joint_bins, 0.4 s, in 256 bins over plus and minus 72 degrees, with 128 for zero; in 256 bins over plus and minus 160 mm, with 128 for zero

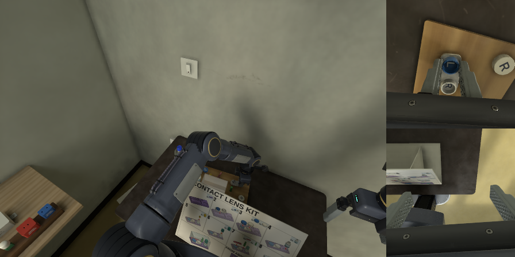R joints -26 -4 -23 112 -23 73 9, 338 -278 1120, 0 0 -100, 0 -100 0, 110. L joints -11 86 10 55 -40 51 -36, 577 -12 748, 0 0 -100, -97 -23 0, 24. Torso joints 571. Base. Camera 49 32 1589, 66 29 -69, 40 -91 0

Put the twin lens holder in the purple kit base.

128 128 128 128 128 128 128 255 125 109 124 142 137 132 156 33 128 128 128 128
